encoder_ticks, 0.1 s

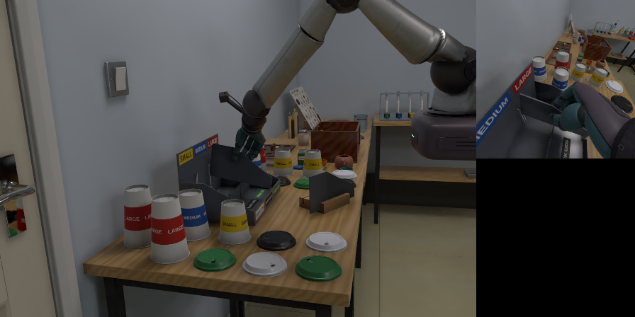R joints -32 58 -33 91 -37 28 151, 649 -48 139, 49 -4 -87, -6 -100 1, 0, tips 14 40 124, 21 53 124, 5 54 124, -12 66 122, -28 68 109. Torso joints 761. Base. Camera 229 1168 427, 31 -92 -22, -95 -31 -5
1684,2705,1668,3086,1622,2372,3770,0,14,40,124,21,53,124,5,54,124,-12,66,122,-28,68,109,761,0,0,2048

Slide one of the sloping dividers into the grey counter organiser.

1686,2718,1671,3076,1624,2375,3770,0,14,52,120,20,46,122,5,48,122,-12,66,122,-27,68,109,761,0,0,2048
